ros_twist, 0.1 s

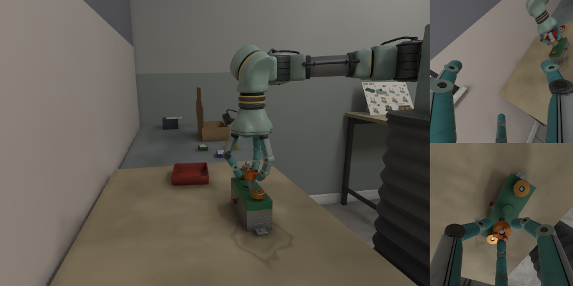R 524 -138 118, 0 0 -100, -100 8 0, 41, tips 0 -28 146, 24 14 147, -24 14 147. L 417 309 325, 79 -61 -11, -61 -76 -21, 142, tips 0 82 147, 71 -41 147, -71 -41 147. Base. Camera 725 466 337, -18 -96 -23, -98 19 -2

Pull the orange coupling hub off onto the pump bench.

right_twist: {linear: {x: 0.000, y: 0.000, z: 0.000}, angular: {x: 0.00, y: 0.00, z: 0.00}}
right_gripper: {position: 0.032}
right_thumb: {thumb_x: 0.000, thumb_y: 0.000, thumb_z: 0.000}
right_index: {index_x: 0.000, index_y: 0.000, index_z: 0.000}
right_middle: {middle_x: 0.000, middle_y: 0.000, middle_z: 0.000}
left_twist: {linear: {x: 0.000, y: 0.000, z: 0.000}, angular: {x: 0.00, y: 0.00, z: 0.00}}
left_gripper: {position: 0.142}
left_thumb: {thumb_x: 0.000, thumb_y: 0.000, thumb_z: 0.000}
left_index: {index_x: 0.000, index_y: 0.000, index_z: 0.000}
left_middle: {middle_x: 0.000, middle_y: 0.000, middle_z: 0.000}
cmd_vel: {linear: {x: 0.000, y: 0.000}, angular: {z: 0.00}}
